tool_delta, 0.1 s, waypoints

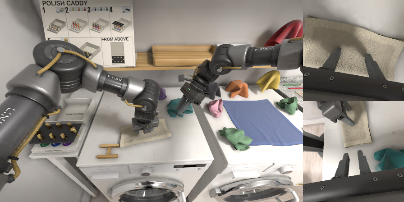R 133 428 426, -48 85 -21, -25 10 96, 22. L -34 528 381, -7 96 27, 97 0 26, 60. Base. Head -3 41. Camera 558, 0 66 75, 100 0 0

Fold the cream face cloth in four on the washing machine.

R501500500 L498500505500500500500 E505497
